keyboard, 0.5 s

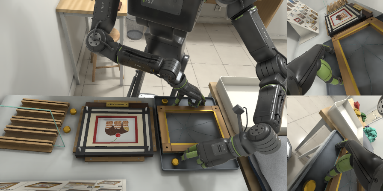R 240 635 516, 4 98 -18, 99 -1 15, 96, tips 17 -14 121, 24 106 124, 6 106 125, -10 40 66, -21 39 60. L 252 630 298, -2 98 20, 99 -1 15, 94, tips 13 8 122, 23 -95 127, 6 -107 125, -10 -40 66, -21 -39 59. Base. Camera 1452, 7 75 66, 100 -9 0

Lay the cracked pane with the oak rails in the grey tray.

R> d1 w5 e1 index 0 -1 0 L> s6 e1 x3
